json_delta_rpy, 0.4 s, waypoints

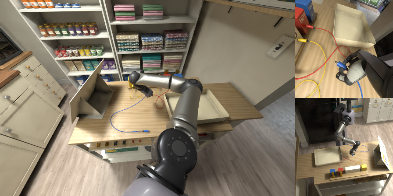R 351 -490 951, 35 -33 -88, -94 -11 -33, 4, tips 15 27 90, 15 48 91, 6 38 53, -9 36 47. Base. Head -58 49. Camera 91 -69 1473, 34 -56 -75, -85 -52 0

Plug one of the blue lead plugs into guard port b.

{"arm": {"position": {"x": 25.4, "y": -50.8, "z": -22.7}, "rotation": {"roll": -4.5, "pitch": 12.1, "yaw": 19.3}, "grip": 0.00, "thumb": {"thumb_x": 0.2, "thumb_y": 4.9, "thumb_z": -1.9}, "index": {"index_x": 0.6, "index_y": -5.3, "index_z": -2.5}, "middle": {"middle_x": 0.0, "middle_y": 0.0, "middle_z": -0.1}, "ring": {"ring_x": 0.0, "ring_y": 0.0, "ring_z": -0.1}}, "base": {"forward": 0.0, "left": -0.1, "turn_left": 0.0}}
